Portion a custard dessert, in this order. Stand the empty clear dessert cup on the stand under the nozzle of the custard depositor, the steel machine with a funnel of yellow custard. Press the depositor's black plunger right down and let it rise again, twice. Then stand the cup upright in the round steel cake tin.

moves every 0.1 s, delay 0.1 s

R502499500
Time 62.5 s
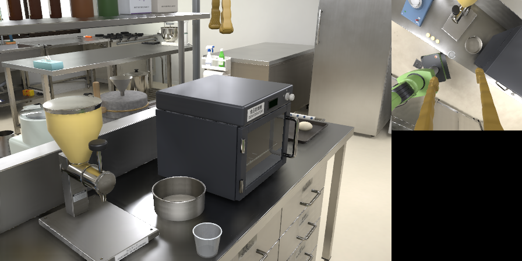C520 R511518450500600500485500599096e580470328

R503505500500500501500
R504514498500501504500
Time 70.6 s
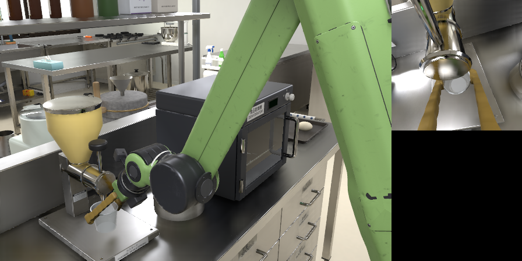C520 R439629456447571547566500575065e538480371

R501504501
R502501500
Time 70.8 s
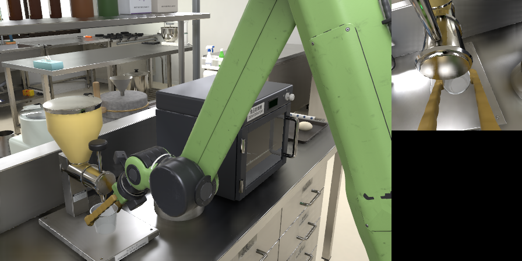C520 R439630456447570547566500575065e537480372

hold
hold
R501499500
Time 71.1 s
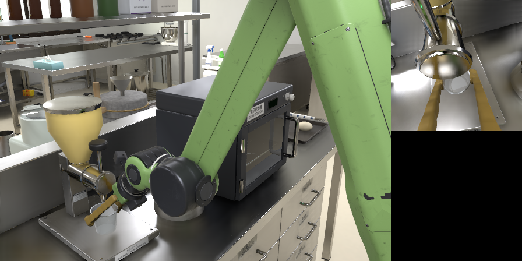C520 R439630456447570547566500575065e537480372

hold
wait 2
R501499501500500500520
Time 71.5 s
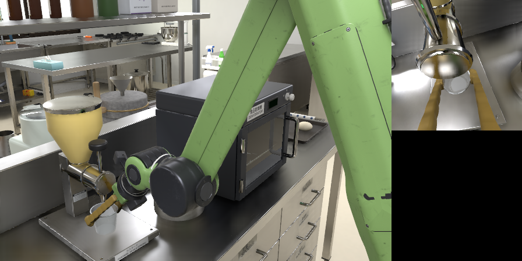C520 R439630456447570547566500575065e537480372

hold
hold
hold
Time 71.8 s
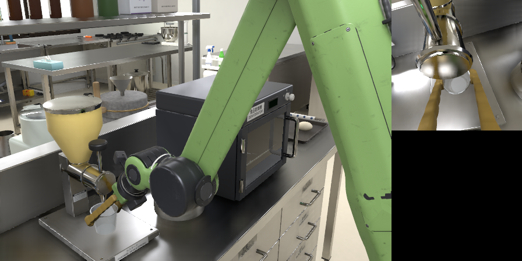C520 R439630456447570547566500575066e537480372

hold
hold
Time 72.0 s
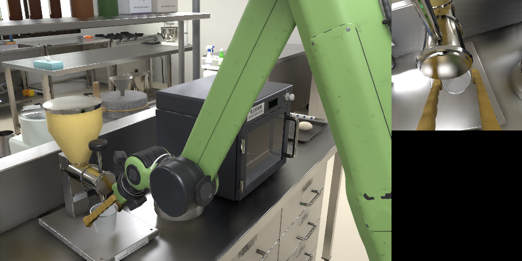C520 R439630456447570547566500575080e537480372

hold
hold
R506493496
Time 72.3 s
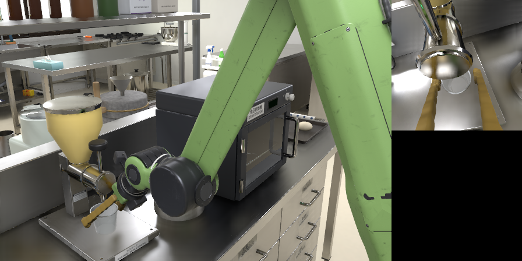C520 R439630456447570547566500575085e537480372

R512486491
R520476485
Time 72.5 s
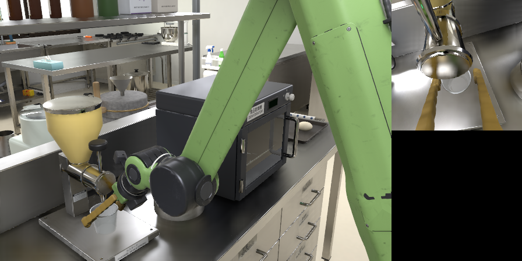C520 R439630456447571547566500575085e538480371

R524469482500500500460
R524462481500500500460
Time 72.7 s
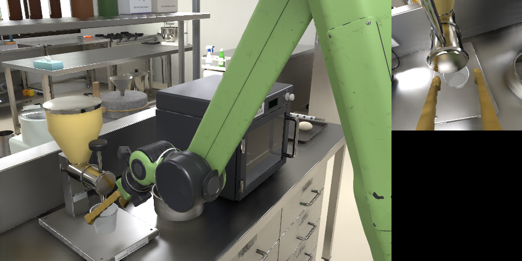C520 R443625452447571547566500575085e544477366

R521458483500500500460
R516453488
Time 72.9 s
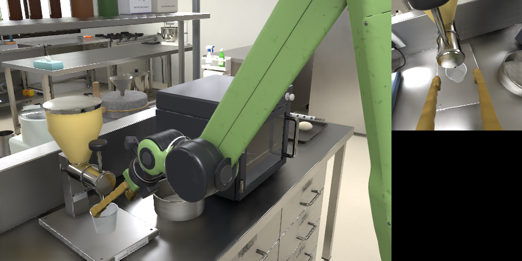C520 R448617448448571547566499575085e554473357

R511448492500500501460
R506446497500500501460
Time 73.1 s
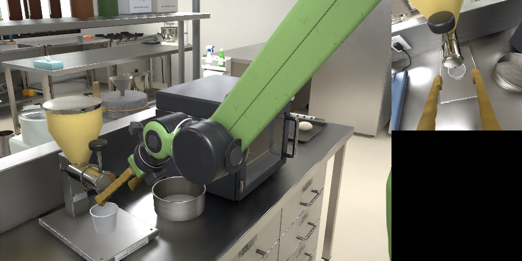C520 R452607445448571547566499575073e565470347

R503445500501500501460
R496448506501500501460
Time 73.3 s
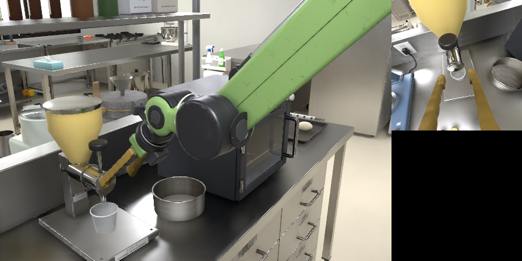C520 R453595444448572546566500575055e574469338

R489454512501499501460
R480468519501499501463
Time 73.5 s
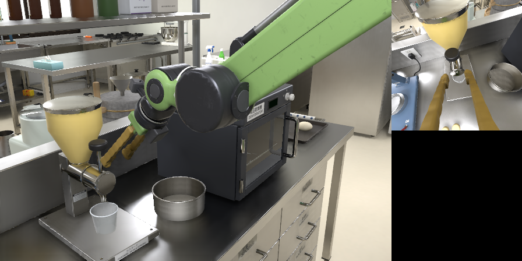C520 R452583444448572547566500575037e580469333

R475482524
R476493523
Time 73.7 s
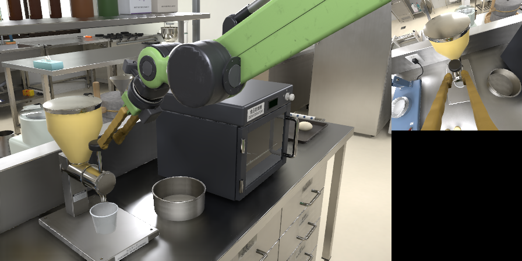C520 R449576447448571546566499575019e580469333

R483498517
R492499509
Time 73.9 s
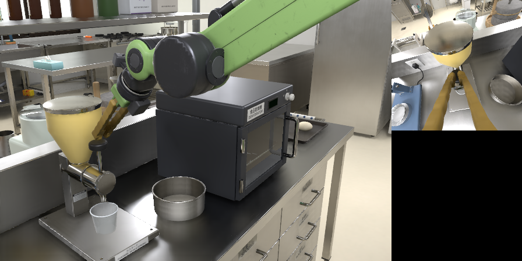C520 R443575453447571546566499575001e575469337

hold
hold
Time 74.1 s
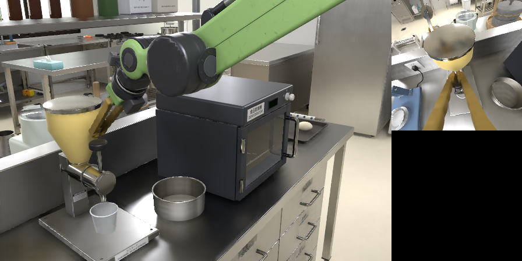C520 R440575455447571547566499575000e573469339

hold
hold
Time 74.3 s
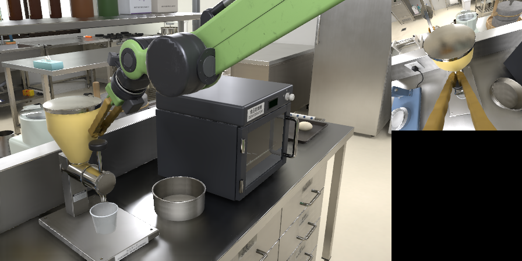C520 R440574455447571547566499575000e573469339

R502504500
R502509500
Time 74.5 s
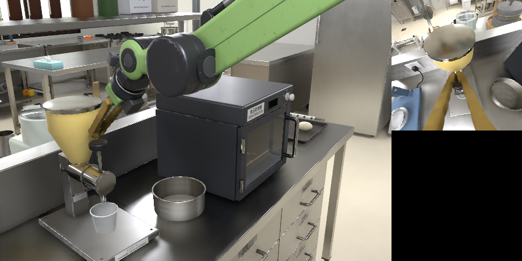C520 R440575455447571547566499575000e573469339

R501513501
R501516500
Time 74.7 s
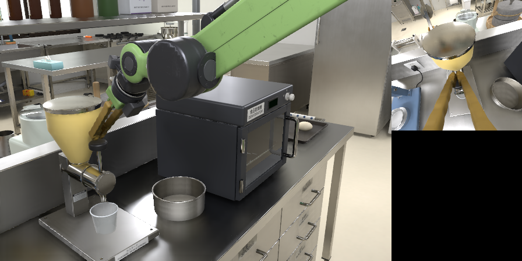C520 R440577455447571547566499575000e572469340

R501517500
R501517500
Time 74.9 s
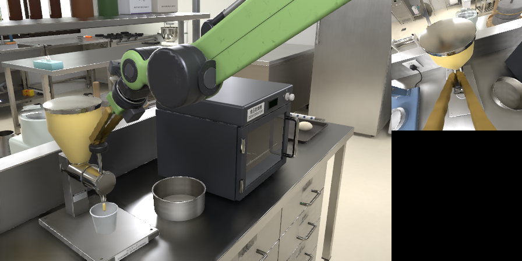C520 R440580455447570547566499575000e571469341

R501514500
R501512500
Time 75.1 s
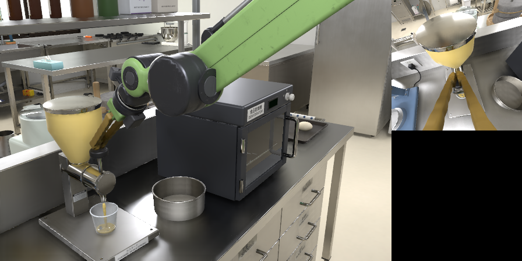C520 R440583455447570547566499575000e569469343

R501510500
R501510500
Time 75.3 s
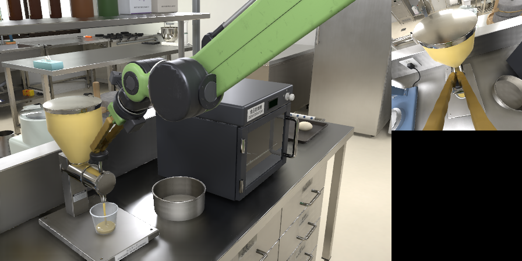C520 R440584455446570547566499575000e568470344

R501509500
R501510500
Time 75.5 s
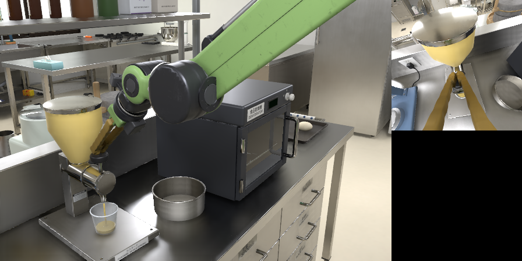C520 R440585455446570548566499575000e568470344

hold
hold
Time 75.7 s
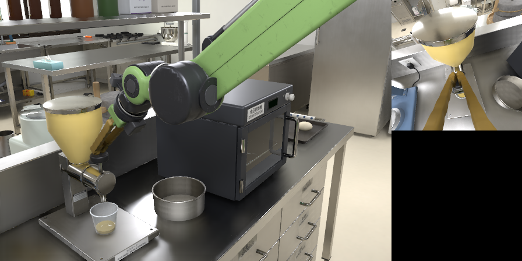C520 R440585455446569548566499575000e568470344

hold
R501511501
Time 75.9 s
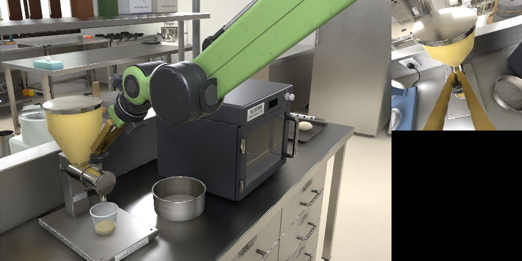C520 R440585455446569548566499575000e568470344

R501513501
hold
